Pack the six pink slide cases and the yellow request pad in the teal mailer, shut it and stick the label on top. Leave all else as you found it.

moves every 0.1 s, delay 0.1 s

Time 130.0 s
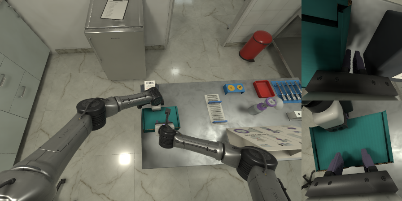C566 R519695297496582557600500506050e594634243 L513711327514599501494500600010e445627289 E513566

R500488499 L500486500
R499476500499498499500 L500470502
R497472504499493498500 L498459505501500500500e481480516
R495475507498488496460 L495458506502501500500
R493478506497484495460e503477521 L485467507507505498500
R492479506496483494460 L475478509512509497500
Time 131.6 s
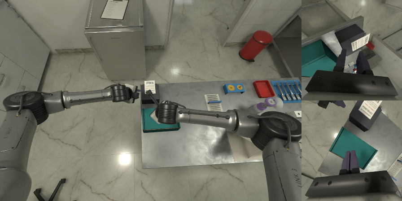C566 R510664305482592536567484573000e594603267 L480680339537582544526445580030e394611288 E513566

R494487506497483495500 L469488507515510496500
R493488506497483495500 L470487509516510495500
R493489506496483494500 L470488509516510495500
R494490506496483494500 L469488508515511496500
R494490506497483494500 L469487508515511496500
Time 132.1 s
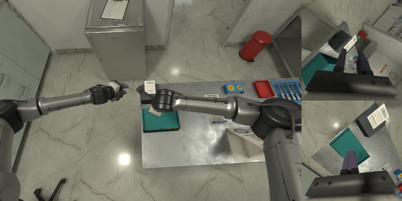C566 R506658309483596524538484591000e589593273 L464674343553563557533423554030e378607277 E513566

R494491506497483494500 L470487508516510495500
R494492506496483495500 L470488507516510495500
R494493506496483495500e486486508 L469488507515510496500
R494494507497483494500 L469487508515510496500
R494495507497482494500 L469486507516510496500
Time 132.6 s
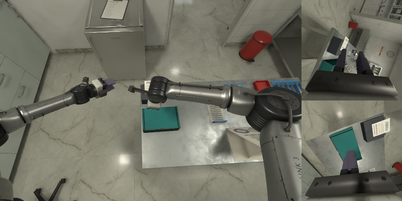C566 R503653312487598512506488599000e582586278 L447667347569541559534409523030e369609265 E513566

R494496505496483494500 L469487506516510495500
R494496506497483494500 L470487506516510495500
R494496507497483495500 L470487506516510495500
R495496506497484495500 L470487506515511496500
R496497505497487496500 L470487506515511496500
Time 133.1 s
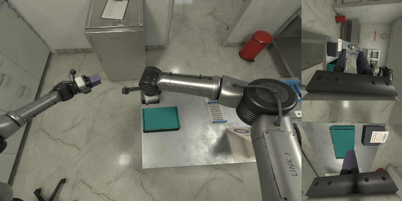C566 R500650315495600503472496596000e573582281 L430659351583518553528405489030e367612259 E513566

R497498504498491497500 L471487506515510496500
R498499502499495498500 L477491504512508496500
L484494502508505497500
L492496502504503499500
L498498501502501500500
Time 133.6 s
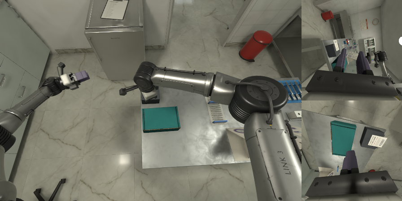C566 R498649317500600500458500591000e568581282 L417654353591501542518409463030e371615262 E513566

hold
L500501500
hold
hold
B500500499
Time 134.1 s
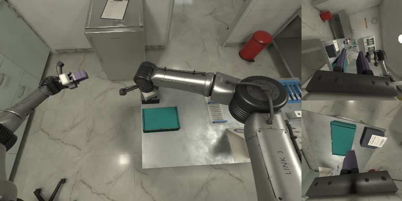C566 R498649317500600500458500591000e568581282 L416653354591500541518410461030e371615263 E513566

B500500491
B500500476
B500500458
B500500445
B500500437
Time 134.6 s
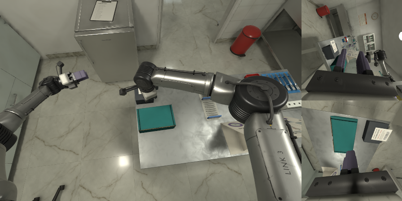C566 R498649317500600500458500591000e567581284 L416653354591500541518409461030e370615260 E513566

B499500434
B499500436
B500501444
B500501457
B500500472
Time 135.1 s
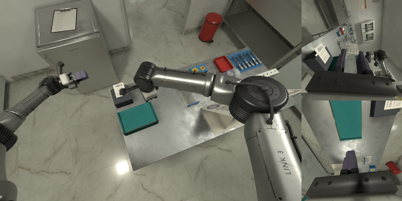C566 R498649317500600500458500591000e567581283 L416653354591500541517409461030e370615261 E513566

hold
hold
hold
hold
hold
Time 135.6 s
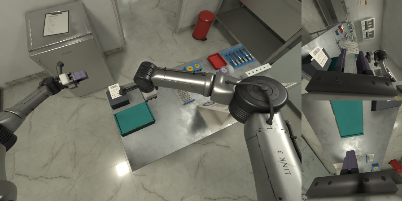C566 R498649317500600500458500591000e569581282 L416653354591500541518409461030e371615263 E513566

L500501500
R500504500e500504500 L500504500e500504500
R500511500e500511500 L500511500e500511500
R500519499e500519500 L500518500e500518500
R500524499e500523500 L500524500e501522500
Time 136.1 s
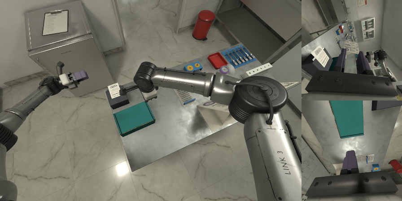C566 R498650317500600500458500591000e568580282 L416654354591500541518409461030e371614263 E513566

R500527500e499525500 L500527500e502525501
R500525500e499524500 L500525500e502524500
R500522500e500522500 L500521500e501521500
R500519500e500520500 L500520500e500520500
R500520501e500520500 L500521500e500521500
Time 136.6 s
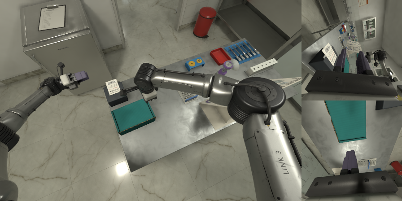C566 R498651317500600500458500591000e568581282 L416655354591500541518410461030e372615263 E513566

R500520500e500520500 L500520500e499521500
R500520500e500521500 L500520500e499521500
R500521500e500522500 L500521500e500521500
R500520500e500520500 L500520500e500520500
R500515500e501516500 L500515500e497517499
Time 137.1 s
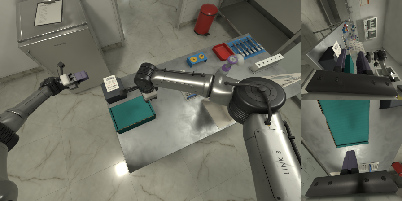C566 R498651317500600500458500591000e568581282 L416655354591500541518409461030e372615263 E513566

Re501509501 Le496509499
R500501500
hold
hold
hold
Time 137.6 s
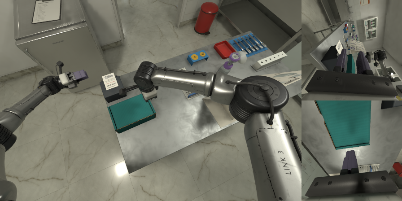C566 R498649317500600500458500591000e569581282 L416653354591500541518409461030e371615263 E513566

L504507501495500498494
L507514503491500496500
L511518504487500494500
L512521505485500493500
L512522505484500492500
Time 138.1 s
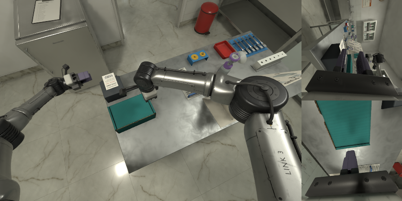C566 R498649317500600500458500591000e569581282 L419659355591500541511404475027e375617265 E513566

L513522505484499493500
L515519506486499494500
L517515507490500496500
L520508510495500498500
L521503511498500499500
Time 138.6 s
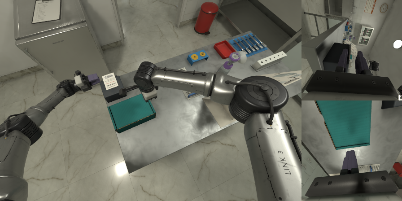C566 R498649317500600500458500591000e569581282 L427669358591500541500400499024e385623271 E513566

L521501510
L519501508500500500476
L512501505
hold
L500500501
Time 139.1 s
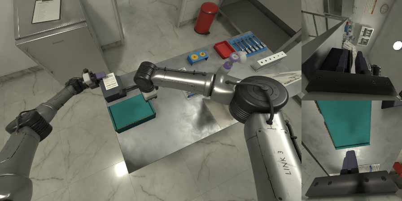C566 R498649317500600500458500591000e569581282 L436670363591500541500400500018e392625275 E513566

L500500500
hold
hold
hold
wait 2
Le502505497
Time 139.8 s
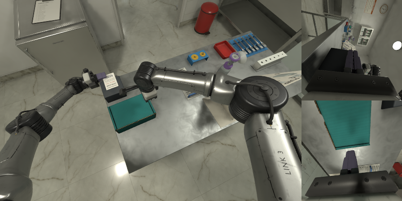C566 R498649317500600500458500591000e569581282 L436669363591499541499400500000e392625275 E513566

Le504509494
Le506510494
R500500500 Le506509494
Le506509495
L501502500501500501500e506508495
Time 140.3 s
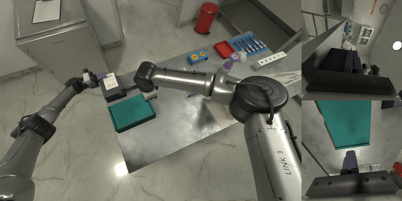C566 R498649317500600500458500591000e569581282 L436669363591499541499400500000e394629273 E513566

L501501499504500503500e503505496
L501500499507500504500
L501499499508500504500
L501499499509499504500
L501499498509499504500
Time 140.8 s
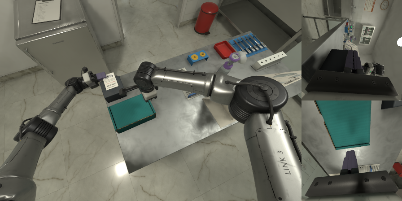C566 R498649317500600500458500591000e569581282 L436668363591500541504401490000e395631271 E513566

L501499498509500504500
L501498498508500504500
L501497498508499504500
L502496497509500504500
L502494497509500504500
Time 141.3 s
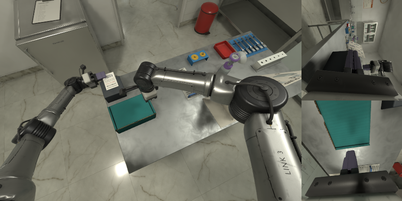C566 R498649317500600500458500591000e569581282 L436667362591500541511404475000e394631270 E513566

L501493498508500504500
L500491498508500504500
L501486497509500504500
L502480496508500503500
L502474495502500501500
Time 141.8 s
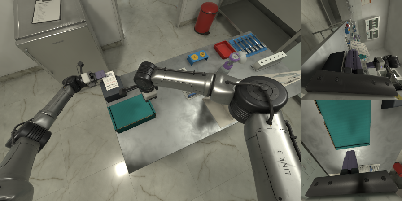C566 R498649317500600500458500591000e569581282 L437661361591500541518410460000e390631266 E513566

L504471493497499498500
L514474487496493497500
L526479480496487497500
L532483475498483497500
L533484474499482497500
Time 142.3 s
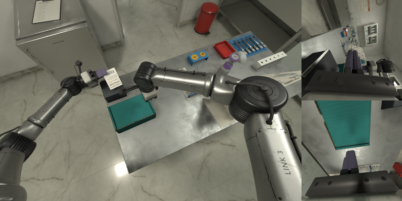C566 R498650317500600500458500591000e569581282 L445648354585500553521408466000e379629256 E513566

L531486475499482497500
L528487475500482498500
L526489475500481498500
L523491475499481498500
L521493475499482498500
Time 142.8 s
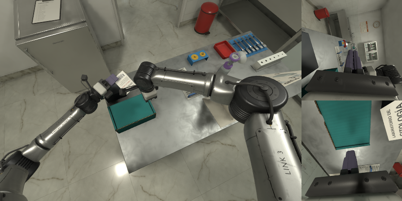C566 R498649317500600500458500591000e569581282 L461641340562497579527407475000e381639241 E513566

L517494476500482498500
L515496476500481498500
L512497476499481498500
L510499475499482498500
L507501475500482498500
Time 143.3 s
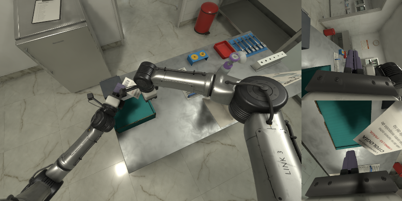C566 R498649317500600500458500591000e568581282 L469638326531497595531406487000e399653224 E513566

L504503475500482498500
L501504476499481498500
L498505476500481498500
L496508476500482498500
L493511475499482498500
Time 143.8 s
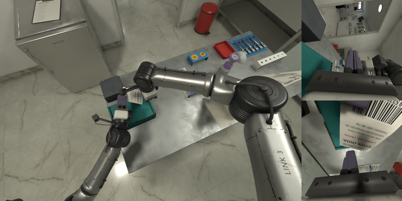C566 R498649317500600500458500591000e568581282 L470640314500497600530405497000e429660200 E513566

L491511476499481498500
L489511476500482498500
L489511477500483498500
L491509482500486499500
L494506488500490499500e504498495
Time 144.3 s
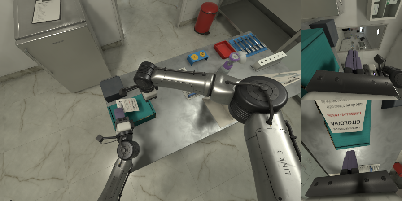C566 R498650317500600500458500591000e569581282 L464646300465499594525404509000e447656183 E513566

L497503495e495501501
L498501498e492502503
Le495502503
L500500500
hold
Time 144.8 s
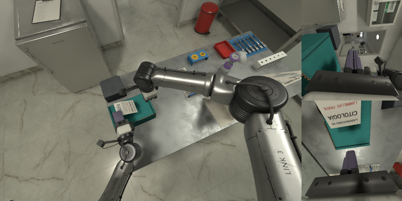C566 R498649317500600500458500591000e569581282 L463647298459500591524403510000e446655182 E513566

hold
R490507495 L507510502
R479514489500501500500 L514520504500502500500
R471519485500502500500 L512523504
R471521485 L505521503
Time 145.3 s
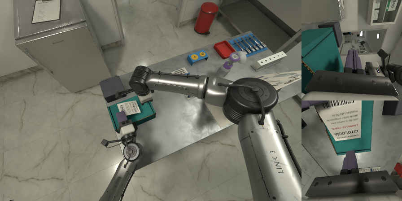C566 R492653314500600500459500591000e565583282 L467652299461499592524403510000e446656184 E513566

R479523488500501500500 L501520502
R489522494 L500518502
R497520499 L500511501
R500517500e496507498
R500513500
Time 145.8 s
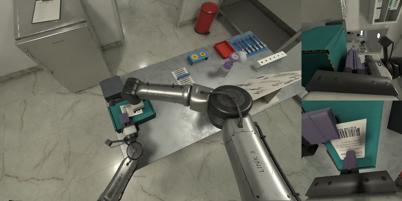C566 R485665310500600499461501592000e556592281 L467661300461499592524403509000e444657187 E513566

R500509500 L500500500499500500510
R500507500 L500500500500500500509
R500507499501501500500
hold
hold
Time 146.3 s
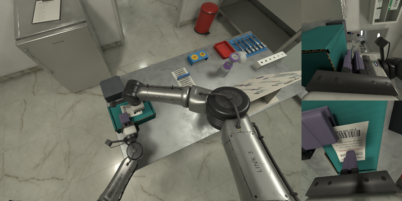C566 R484667310499600500461499592000e556593281 L467661300461499592524403510008e444657187 E513566

hold
L492497495
L484493489
L480491484
L481490481
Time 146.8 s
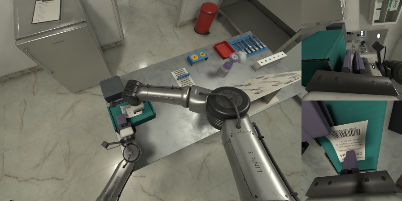C566 R484667310499600500461499592000e556593281 L463659297461500592524403510009e442656184 E513566

L483487473500500500500
R501505499 L484485465500500500540
R500500499 L485484461500500500540
R498495498 L487484463500500500540
R489492495 L490488470500500500535
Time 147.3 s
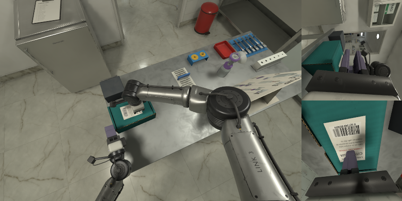C566 R484667310499600500461499592000e556593281 L454652280461500592524403510019e432649169 E513566

R482492493 L493492480
R483499494 L496495491
R490506496
R497509498
R499509499
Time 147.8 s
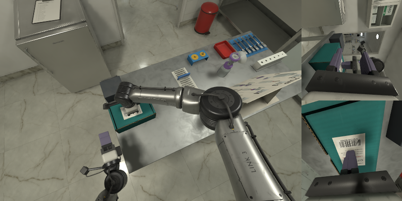C566 R478666307500600500461500592000e551593281 L452648273461500592524403510050e427643160 E513566

hold
hold
R499499499
R496494498 L499500499
R488492495
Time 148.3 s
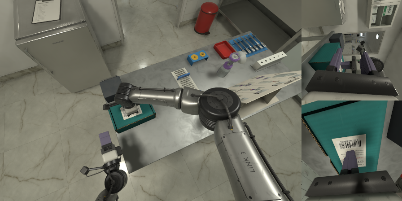C566 R477666307500600500461500592000e550594281 L452649273461500592524403510050e427643161 E513566

R481494493
R482500493
R488506494e488501499
R496509497
R499508500
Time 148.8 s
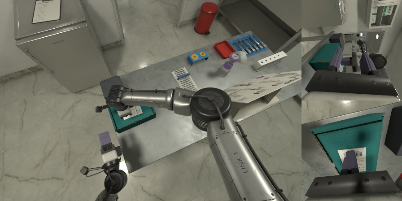C566 R470666304500600500461500592000e544593281 L452648273461500592524403510050e427643160 E513566

R500506500
hold
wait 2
R501493500500500500540
R503482500500500501540
R509475500502502506540
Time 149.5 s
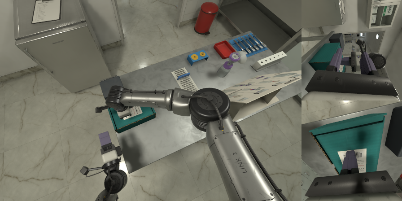C566 R470666304500600501461500592000e544593281 L452648273461500592524403510050e427643160 E513566

R517475500505504510540
R524477500506505513540
R526479499507505514540
R526479499507505514537
R525479499507505515500e550494491
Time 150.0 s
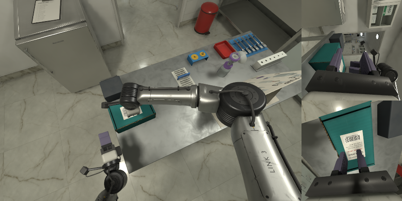C566 R479653303482598510469485594032e565588281 L452648273461500592524403510050e427643160 E513566

R525480499507505515500
R524481499507505513500
R519485500505504510500
R513490500503502508500
R506495500502501504500
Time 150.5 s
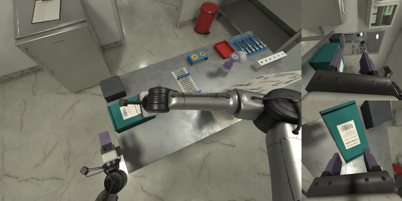C566 R492642303461589525483467593060e589586275 L452648273461500592524403510050e427643160 E513566

R502498500
R500500501500500500500
hold
hold
hold
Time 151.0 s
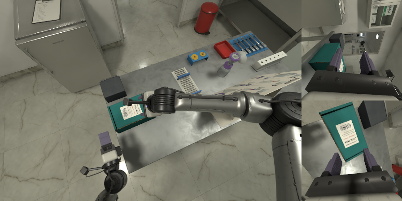C566 R494641303458587527485465592060e592587273 L452648273461500592524403510050e427643160 E513566

hold
hold
hold
hold
hold
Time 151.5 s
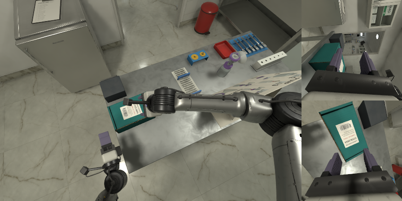C566 R494641303458587526485465592060e592587273 L452648273461500592524403510050e427643160 E513566

hold
hold
hold
hold
hold
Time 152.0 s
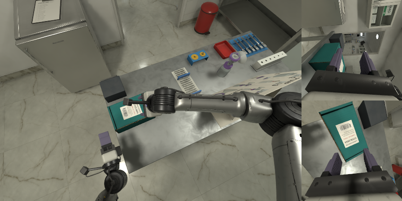C566 R494641303458587526485465592060e592587273 L452648273461500592524403510050e427643160 E513566

done
